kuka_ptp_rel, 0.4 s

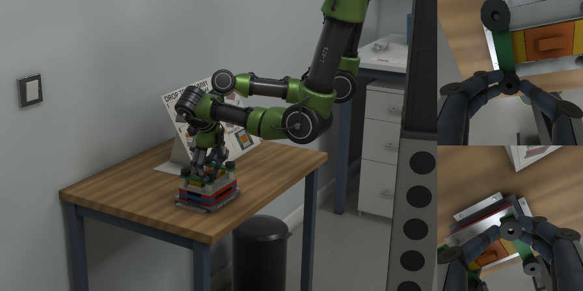R joints -11 2 94 26 -68 136, 507 -94 111, -3 -3 -100, -61 -79 4, 21, tips 0 -20 144, 12 18 146, -12 17 146. L joints -17 8 87 37 -103 80, 464 42 112, 3 3 -100, -53 -85 -4, 21, tips 0 20 145, 12 -17 146, -12 -18 146. Torso joints 822. Base. Camera -44 1783 848, 25 -91 -34, -96 -26 0

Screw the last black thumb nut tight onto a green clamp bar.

R: PTP_REL {A1 2.25, A2 2.93, A3 -3.37, A4 10.42, A5 -11.59, A6 -23.73}
R: GRIP(25.8)
R: SET_thumb({thumb_x 0.0, thumb_y -13.3, thumb_z 3.6})
R: SET_index({index_x 0.0, index_y 11.5, index_z 2.7})
R: SET_middle({middle_x 0.0, middle_y 10.4, middle_z 2.7})
L: PTP_REL {A1 0.62, A2 -4.29, A3 5.23, A4 1.40, A5 15.21, A6 21.62}
L: GRIP(25.9)
L: SET_thumb({thumb_x 0.0, thumb_y 10.8, thumb_z 2.7})
L: SET_index({index_x 0.0, index_y -8.2, index_z 1.9})
L: SET_middle({middle_x 0.0, middle_y -9.8, middle_z 2.3})
